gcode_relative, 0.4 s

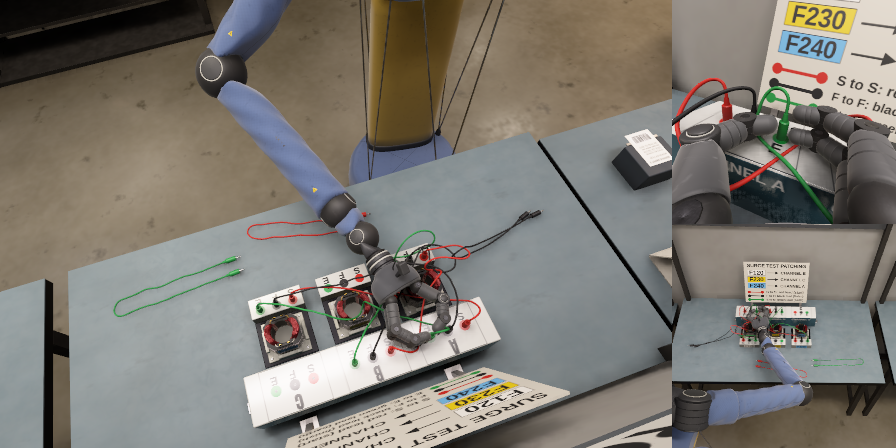R 999 -240 119, 91 41 -6, 42 -90 12, 15, tips 0 -19 158, 15 19 160, -15 17 159. Base. Camera 1163 -426 992, -46 2 -89, 14 99 -5

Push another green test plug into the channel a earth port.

G91 G1 X-2.4 Y-1.2 Z1.8 A0.0 B0.0 C0.0 S25.9
M100 (thumb) 0.0 -3.9 -0.2
M100 (index) 0.0 -1.1 0.6
M100 (middle) 0.0 2.1 0.4
